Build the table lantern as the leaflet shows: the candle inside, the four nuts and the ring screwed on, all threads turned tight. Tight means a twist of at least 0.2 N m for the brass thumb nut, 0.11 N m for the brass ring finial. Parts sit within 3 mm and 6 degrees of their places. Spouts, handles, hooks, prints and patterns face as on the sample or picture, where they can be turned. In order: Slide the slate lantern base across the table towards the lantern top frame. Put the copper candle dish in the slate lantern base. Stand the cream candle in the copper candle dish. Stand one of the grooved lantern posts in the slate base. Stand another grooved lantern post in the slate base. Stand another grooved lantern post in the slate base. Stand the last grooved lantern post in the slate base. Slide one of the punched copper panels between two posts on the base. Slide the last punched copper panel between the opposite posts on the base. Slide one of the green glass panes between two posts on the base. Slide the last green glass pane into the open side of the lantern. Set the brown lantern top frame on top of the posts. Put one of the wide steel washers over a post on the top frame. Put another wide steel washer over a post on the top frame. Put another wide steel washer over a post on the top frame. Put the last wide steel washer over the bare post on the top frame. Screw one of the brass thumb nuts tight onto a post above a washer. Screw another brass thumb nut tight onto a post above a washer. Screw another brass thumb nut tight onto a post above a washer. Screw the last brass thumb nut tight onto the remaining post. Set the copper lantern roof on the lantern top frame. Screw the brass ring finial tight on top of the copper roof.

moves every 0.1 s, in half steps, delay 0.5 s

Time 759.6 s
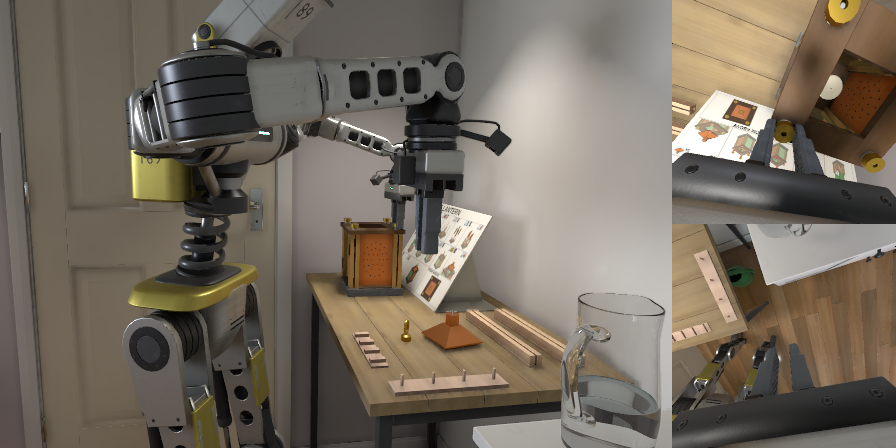C508 R534532402500600500513500401016e474489364 L550554600500600500471500596024e482476607

L500500500500412500500
L500500500500394500500
L500500500500392500500
L500500500500390500500
L500500500500390500500
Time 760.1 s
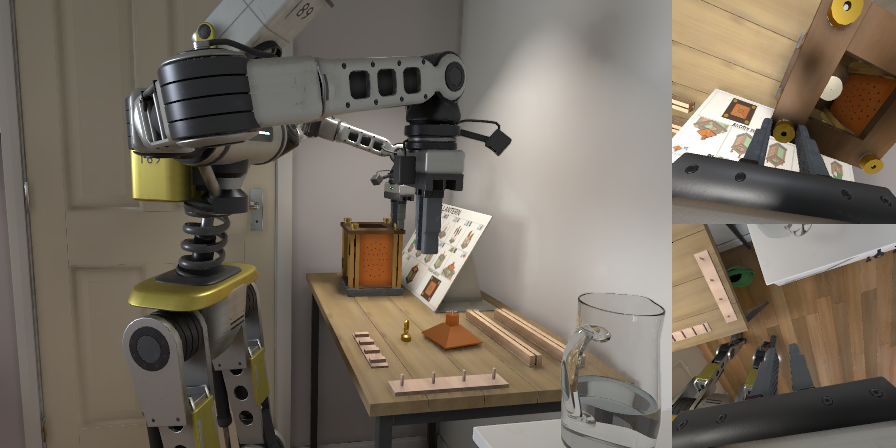C508 R534532402500600500513500401016e474489364 L550554600500600500457500590032e482477608

L500500500500392500500
L500500500500392500500
L500500500500390500500
L500498500500390500500
L500498500500392500500e500500500
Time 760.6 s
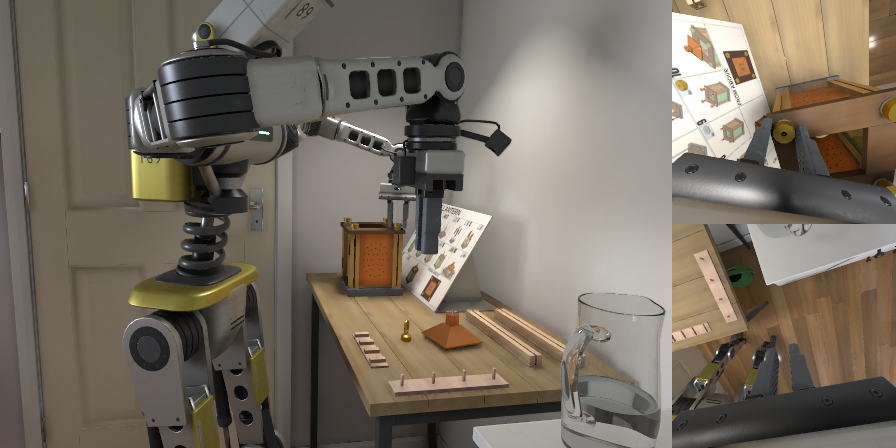C508 R534532402500600500513500401016e474489364 L550554600500600500402500519032e482476607

L500500500500392500500
L500502500500390500500
L500500500500390500500
L500500500500392500500
L500500500500392500500
